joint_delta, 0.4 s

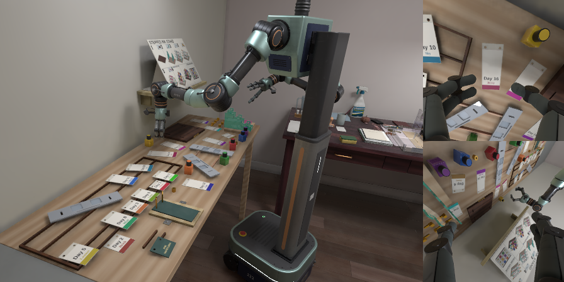R joints -30 12 138 61 -71 -91, 330 -74 259, 36 79 -50, -35 61 72, 126, tips 0 -75 146, 12 74 147, -12 74 147. L joints 10 38 80 37 -91 126, 457 485 104, 1 0 -100, 67 -75 1, 56, tips 0 37 135, 12 -35 136, -12 -35 136. Torso joints 848. Base. Camera -573 1261 615, 61 -69 -39, -73 -68 5

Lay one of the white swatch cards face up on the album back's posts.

R504505511499496515500t500500500i500500500m500500500 L499506510506492506501t500500500i500500500m500500500 T485 B500500500
